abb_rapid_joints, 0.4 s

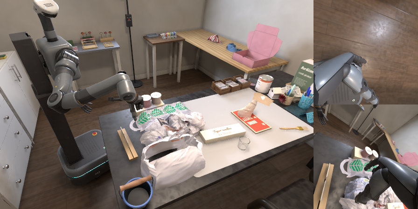R joints -42 55 63 101 101 -93 -70, 242 -646 962, 6 -14 -99, 73 68 -5, 53, tips 16 0 124, 28 93 125, 6 44 75, -13 40 66. L joints -41 15 -8 72 -92 22 -130, 212 236 502, 63 -66 -41, 11 -45 89, 96, tips 17 13 122, 29 -106 123, 6 -107 125, -18 -107 121. Torso joints 628. Base. Camera -136 -1309 1570, 50 64 -59, 78 -62 -1
T_ROB_R: MoveAbsJ [-42.1,55.0,62.7,100.9,101.0,-93.3,-70.3], vmax, fine, tool0;
T_ROB_R: g_MoveTo 52.5;
T_ROB_R: Set_thumb [16.3,-0.4,123.9];
T_ROB_R: Set_index [27.8,93.5,124.8];
T_ROB_R: Set_middle [5.6,43.8,74.7];
T_ROB_R: Set_ring [-13.1,40.3,66.3];
T_ROB_L: MoveAbsJ [-41.4,14.9,-8.0,72.5,-92.1,21.9,-129.9], vmax, fine, tool0;
T_ROB_L: g_MoveTo 96.0;
T_ROB_L: Set_thumb [16.9,12.6,122.0];
T_ROB_L: Set_index [29.1,-106.0,123.5];
T_ROB_L: Set_middle [5.6,-106.9,124.6];
T_ROB_L: Set_ring [-18.0,-107.0,121.0];
Set_torso [628.3];
Set_base [0.0,0.0,0.0];

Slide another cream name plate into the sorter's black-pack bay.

T_ROB_R: MoveAbsJ [-42.1,53.8,53.7,90.3,103.1,-102.3,-97.3], vmax, fine, tool0;
T_ROB_R: g_MoveTo 52.8;
T_ROB_R: Set_thumb [16.5,0.3,123.9];
T_ROB_R: Set_index [27.5,93.6,124.8];
T_ROB_R: Set_middle [5.6,43.9,74.5];
T_ROB_R: Set_ring [-13.3,40.2,65.9];
T_ROB_L: MoveAbsJ [-41.4,15.0,-8.1,72.6,-92.2,21.9,-129.7], vmax, fine, tool0;
Set_base [-0.1,0.0,0.0];
